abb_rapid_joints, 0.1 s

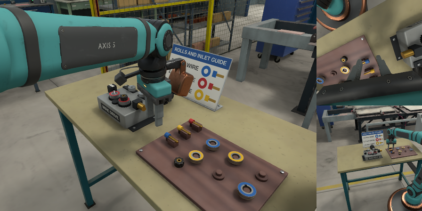R joints -29 -16 116 0 79 31, 439 209 92, 0 1 -100, 5 100 1, 42. Camera 174 -250 443, 45 74 -51, 85 -53 -2
MoveAbsJ [-28.7,-15.7,116.3,0.3,79.3,31.4], vmax, fine, tool0;
g_MoveTo 41.9;

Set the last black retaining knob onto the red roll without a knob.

MoveAbsJ [-23.5,-17.3,118.9,-0.2,78.4,14.2], vmax, fine, tool0;
